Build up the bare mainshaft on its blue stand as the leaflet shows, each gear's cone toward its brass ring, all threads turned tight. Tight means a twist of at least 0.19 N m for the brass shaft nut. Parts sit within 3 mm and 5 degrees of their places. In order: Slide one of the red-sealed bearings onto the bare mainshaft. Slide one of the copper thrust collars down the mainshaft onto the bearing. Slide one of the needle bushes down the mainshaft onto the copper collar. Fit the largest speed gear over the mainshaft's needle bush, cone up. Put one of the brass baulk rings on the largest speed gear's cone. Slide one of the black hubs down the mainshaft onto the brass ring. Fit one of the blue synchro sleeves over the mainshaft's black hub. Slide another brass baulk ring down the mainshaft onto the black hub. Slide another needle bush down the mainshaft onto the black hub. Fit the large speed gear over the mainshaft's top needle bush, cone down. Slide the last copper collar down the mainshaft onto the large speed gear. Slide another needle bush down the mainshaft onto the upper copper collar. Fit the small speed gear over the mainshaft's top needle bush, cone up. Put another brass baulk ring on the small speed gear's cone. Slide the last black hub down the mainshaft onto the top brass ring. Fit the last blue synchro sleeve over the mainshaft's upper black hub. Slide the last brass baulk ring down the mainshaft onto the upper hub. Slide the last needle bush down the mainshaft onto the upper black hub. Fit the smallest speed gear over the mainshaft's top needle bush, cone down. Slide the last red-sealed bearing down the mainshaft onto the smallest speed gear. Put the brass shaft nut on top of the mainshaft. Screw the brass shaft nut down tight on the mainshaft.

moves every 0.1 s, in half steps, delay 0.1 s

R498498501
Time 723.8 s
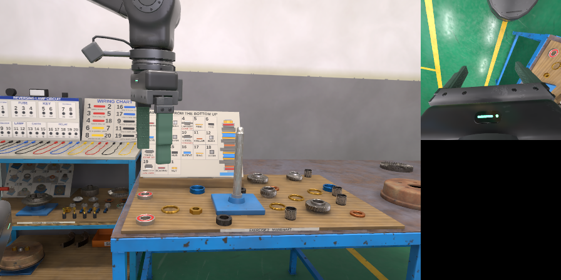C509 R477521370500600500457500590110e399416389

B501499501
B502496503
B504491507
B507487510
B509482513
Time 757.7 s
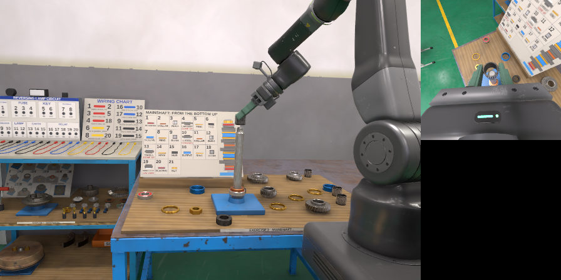C509 R524516500431570521529500596035e579416416

R502508499
R502524499
R502538499
R502544499
R502550499
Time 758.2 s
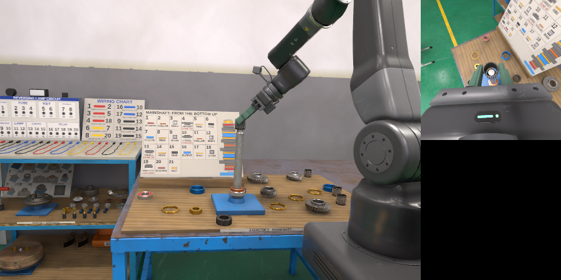C509 R524520501431570521529500596035e578417419

R502564499500500500500
R501582497
R501594497
R502602499
R502606499
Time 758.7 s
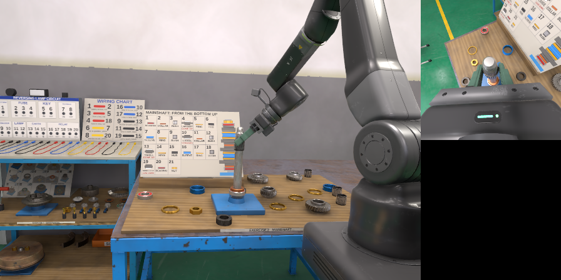C509 R524542501431570521528500596035e573425438

R501600497
R502588499
R501570497
R501552497
R501534497
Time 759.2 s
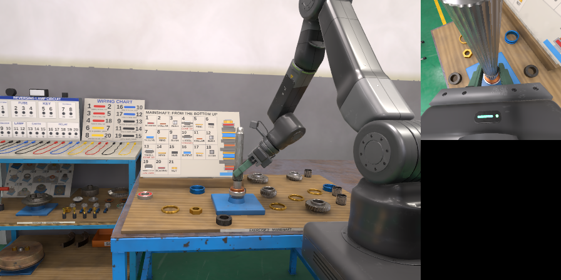C509 R524565501431570521529500596035e571436453

R502518499
R502508499
hold
hold
R501502497500500500514
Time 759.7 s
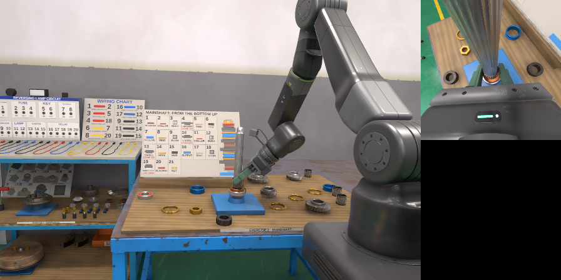C509 R524570501431569520528500596035e570440458

hold
hold
hold
hold
hold
hold
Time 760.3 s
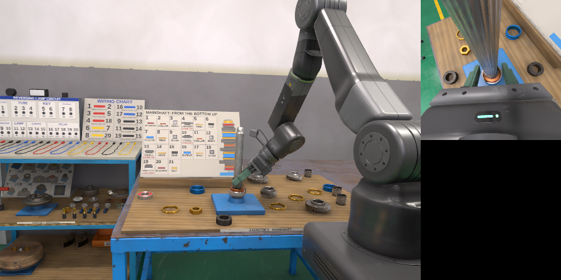C509 R524570501431569520528500596049e570440458

hold
R502498499
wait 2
R527486492
R556472486500500500540
R580460488500500500540
R592460498500500500540
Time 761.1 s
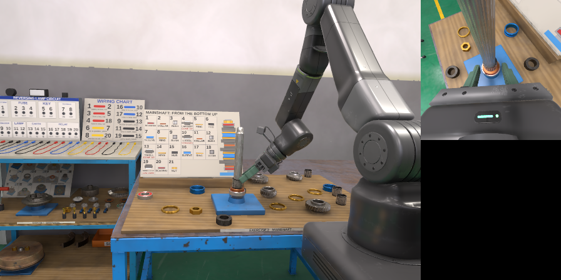C509 R532567499431569520528500596049e574437456

R592468523500500500540
R582480551499500498535
R557498580
R531512599
R512522607
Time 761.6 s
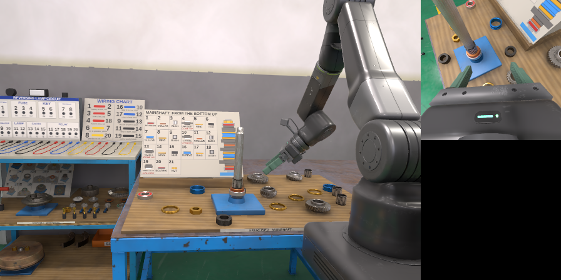C509 R553562515431570520528501596105e587438458

R504524607
R498524606
R496526607
R496526607
R499526607
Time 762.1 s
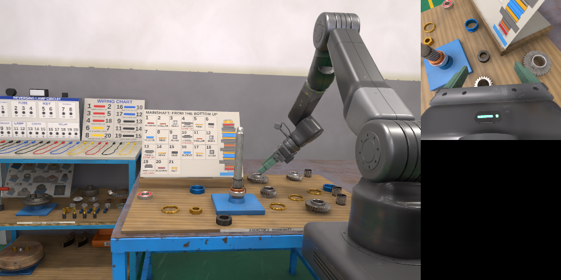C509 R553569541431570520528501596107e587451470

R503524606
R509524604
R514522597
R517520586
R516518567
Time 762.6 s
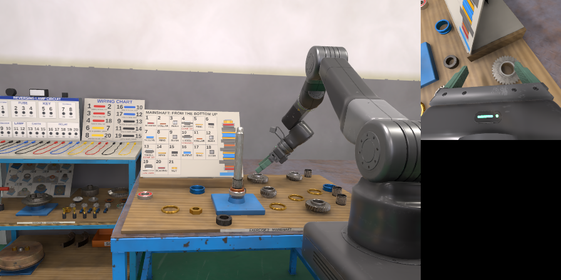C509 R556576570431570519528501596107e587475486

R516518546
R510510522
R504502507
hold
hold
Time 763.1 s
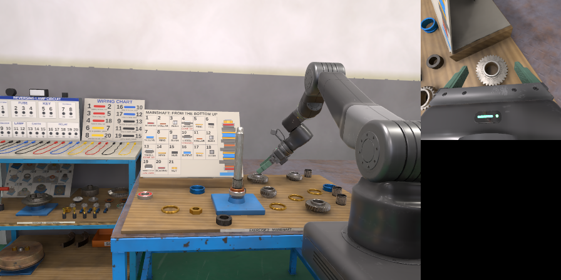C509 R558578577431570520528500596107e588482488

R491518500
R484536504
R484546504
R491540500503500501500
R495530498
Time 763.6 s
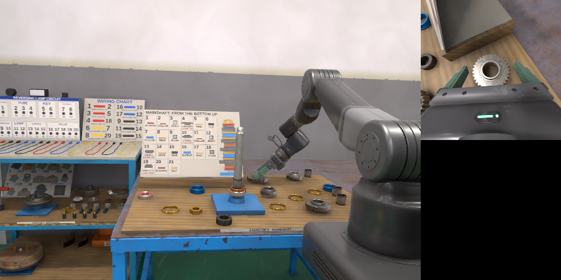C509 R555586577431570520528500596107e587487490

R497518499
R499508498
hold
hold
R499498498500500500474
hold
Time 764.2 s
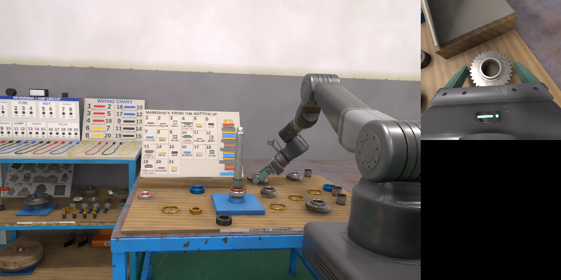C509 R555590577431569521528500596107e587491491

hold
hold
hold
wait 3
R500470491
R498442479
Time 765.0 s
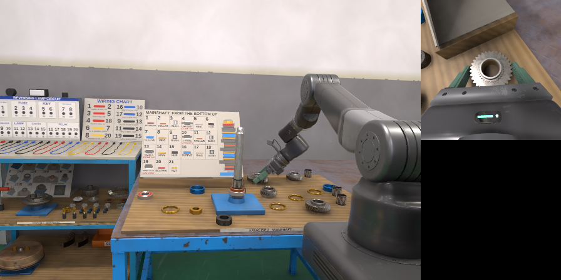C509 R555590577431569521528500596093e587491491

R496410463
R494398447
R492396439
R489400433
R487404430
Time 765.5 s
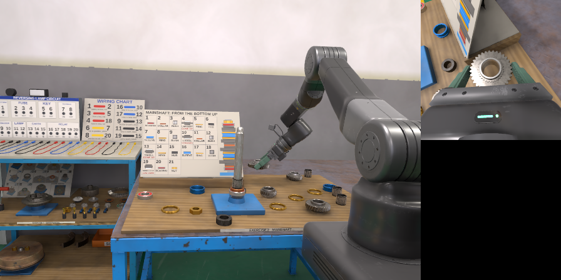C509 R554570567431570521529499596093e586468482

R486404428
R485408426
R484410424
R481410424
R477410424
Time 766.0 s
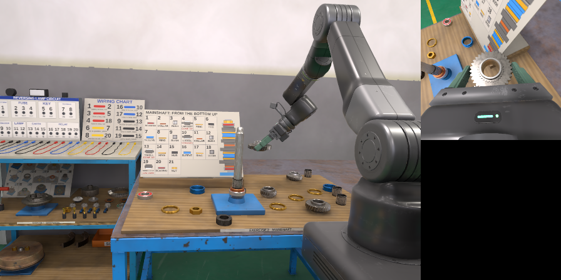C509 R550547548432570521529499596093e584444464

R473414421
R471416420
R467420418
R462426418
R452436415
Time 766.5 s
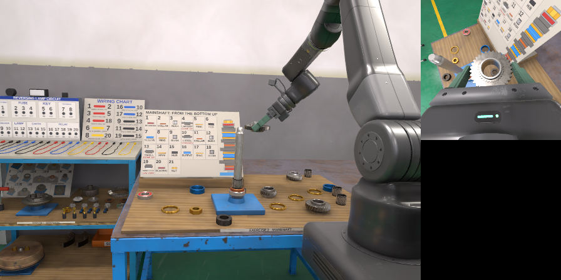C509 R542525528432570521529499596093e582426441

R444448414
R443472420
R445494428
R459508441
R474512453
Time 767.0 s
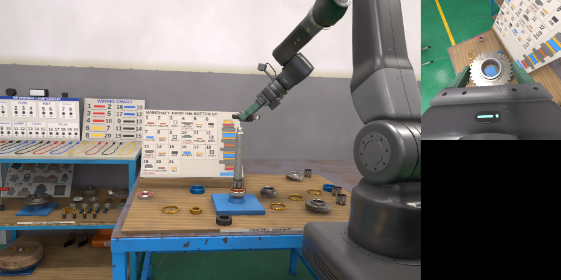C509 R527517505431570521529499596093e579417419

R489506472
hold
hold
hold
hold
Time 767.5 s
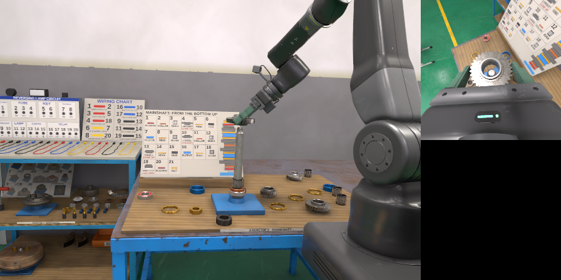C509 R524519501431570521528500596093e578416418

R503514496
R503536496
R502562499
R502578499
R503594496
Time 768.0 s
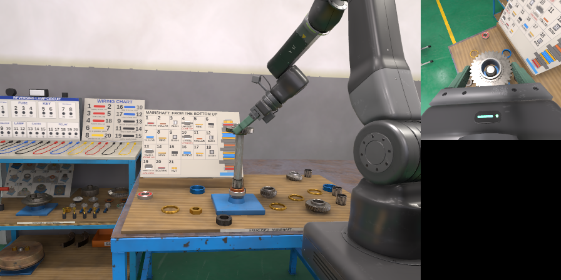C509 R524529501431570521528499596093e577418423

R503602496
R503602496
R503594496
R504576495
R505558497
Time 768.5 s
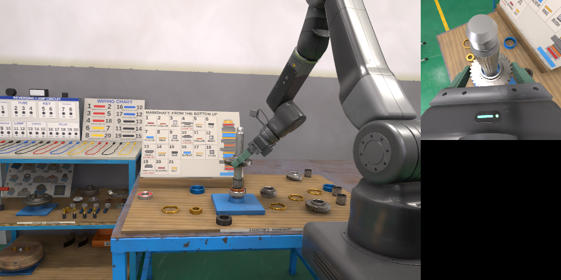C509 R524556501431570521528500596093e572429444

R504538498
R501524497
R501520497
R503522496
R503530496498500501500
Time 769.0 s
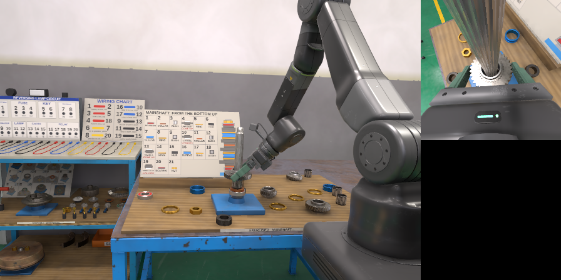C509 R524566500431570521528499596093e571436454

R502532499
R502524499
R504510498
R503500496
hold
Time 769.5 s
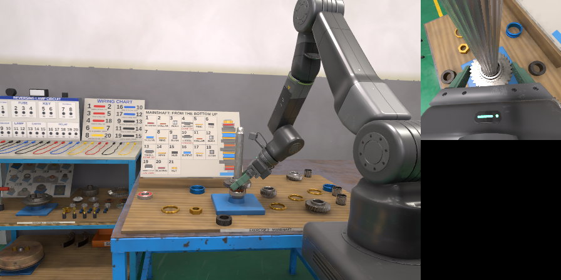C509 R524573501431570520528500596093e570442460

hold
R502500499500500500514
hold
hold
hold
hold
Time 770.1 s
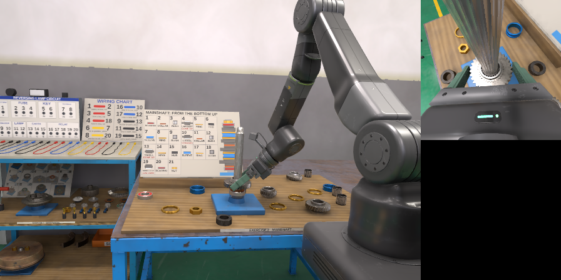C509 R524573501431570521529500596107e570442460

R501498497
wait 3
R527498490
R557498483
R582496479
R593498479500500500465
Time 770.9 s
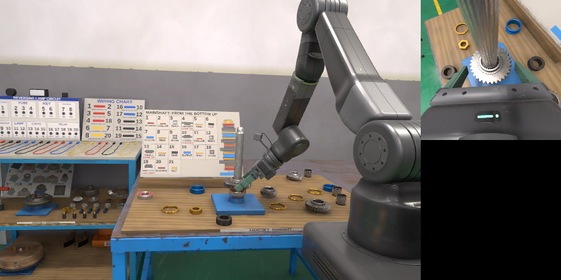C509 R530573499431570521529500596107e574441460

R601500484
R604502494
R598504513
R591510533
R576516557
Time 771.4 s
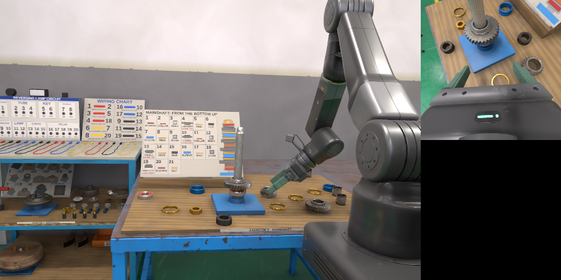C509 R556573497431569521529500596089e591441461

R568520570
R573518563
R584514546500500500500
R580508539
R566504542
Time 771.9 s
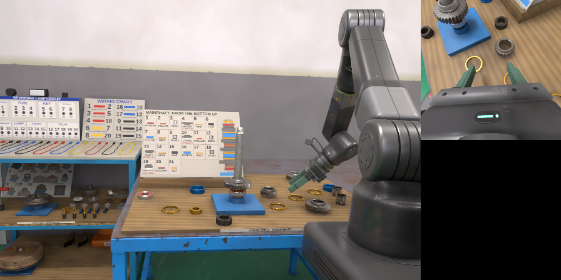C509 R579578513431569520528500596072e606451468

R542500543
R522498540
R509498525
hold
hold
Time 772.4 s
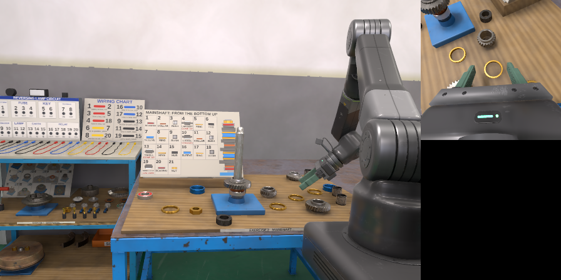C509 R588578523431569520528501596072e609454471

hold
hold
hold
R497500499
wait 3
R488516502
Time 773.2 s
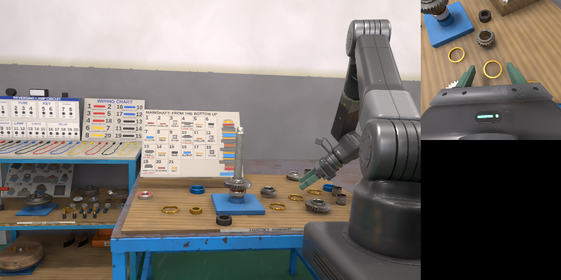C509 R588579523431569520528500596072e609454471

R477536508
R478548510
R485546506
R493534499
R497520499
